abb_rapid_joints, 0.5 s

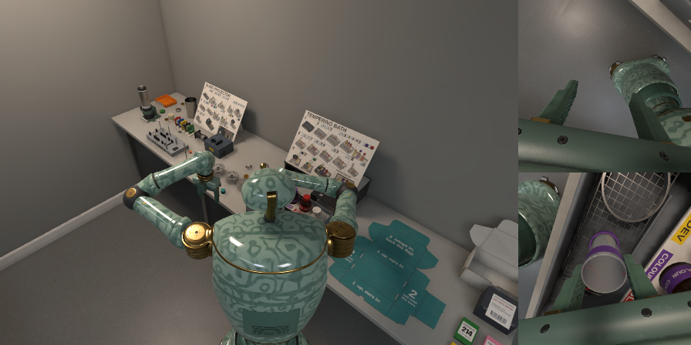R joints 88 25 -78 111 -143 125 135, 437 -69 908, 0 -1 -100, 100 -9 0, 48. L joints 109 60 -77 126 151 -129 -90, 398 249 1028, -1 -1 -100, -40 -92 1, 68. Torso joints 255. Base. Camera -565 47 2008, 76 -1 -65, -1 -100 0
T_ROB_R: MoveAbsJ [87.9,25.1,-78.2,111.0,-142.8,124.7,135.2], vmax, fine, tool0;
T_ROB_R: g_MoveTo 48.5;
T_ROB_L: MoveAbsJ [108.9,60.3,-77.4,125.8,151.5,-128.9,-89.7], vmax, fine, tool0;
T_ROB_L: g_MoveTo 68.2;
Set_torso [255.4];
Set_base [0.0,0.0,0.0];

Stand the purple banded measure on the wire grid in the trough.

T_ROB_R: MoveAbsJ [87.9,25.0,-78.3,111.1,-142.8,124.6,134.9], vmax, fine, tool0;
T_ROB_R: g_MoveTo 59.1;
T_ROB_L: MoveAbsJ [108.8,60.3,-77.4,125.7,151.4,-128.9,-89.8], vmax, fine, tool0;
T_ROB_L: g_MoveTo 105.4;
Set_base [0.1,0.1,0.0];
